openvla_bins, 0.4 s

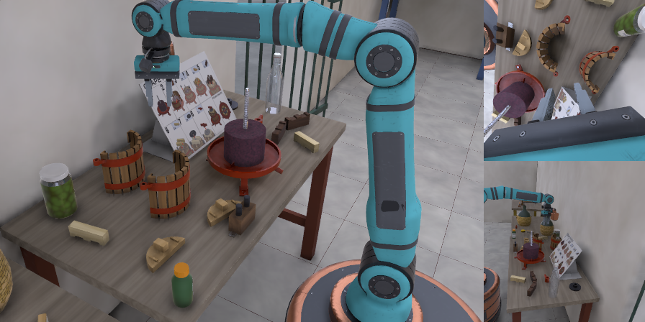R -219 -160 1224, -3 84 55, -100 1 -8, 38. Camera 837, 4 -84 -55

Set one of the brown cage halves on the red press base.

82 169 163 125 183 165 88
